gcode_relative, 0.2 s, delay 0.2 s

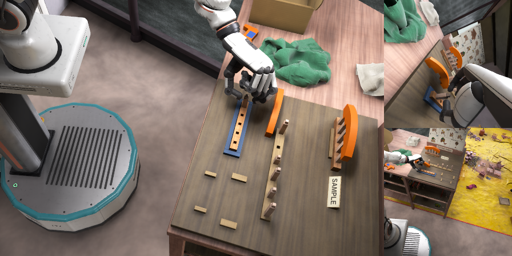R 713 -134 74, -4 -55 -83, 94 -31 16, 14, tips 23 41 155, 25 90 156, 9 63 96, -14 57 85, -31 57 76. Base. Camera 554 -720 838, 1 54 -84, 100 6 5

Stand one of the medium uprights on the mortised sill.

G91 G1 X23.6 Y-15.8 Z10.7 A-0.1 B1.2 C0.9 S13.0
M100 (ring) 0.1 0.7 2.2
M100 (little) 0.1 0.1 1.4
